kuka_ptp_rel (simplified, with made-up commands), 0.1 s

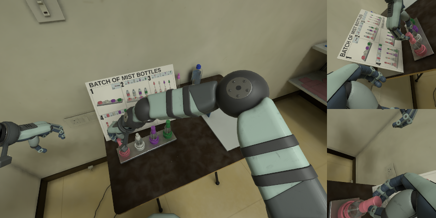R joints 115 -8 59 90 24 -3 -50, 433 182 136, -2 0 -100, 39 92 -1, 12, tips 13 27 104, 20 52 106, 5 51 105, -8 36 47. L joints 154 99 56 121 83 -10 -92, 379 383 211, -1 0 -100, -87 50 1, 49, tips 12 -8 104, 20 -70 105, 5 -70 105, -8 -34 55. Torso joints 665. Base. Head 0 48. Camera 132 3 660, 67 0 -74, 0 -100 0

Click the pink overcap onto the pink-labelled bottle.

R: PTP_REL {A1 -0.14, A2 -0.06, A3 -0.10, A4 -0.05, A5 -0.08, A6 0.11, A7 -0.05}
R: GRIP(0.0)
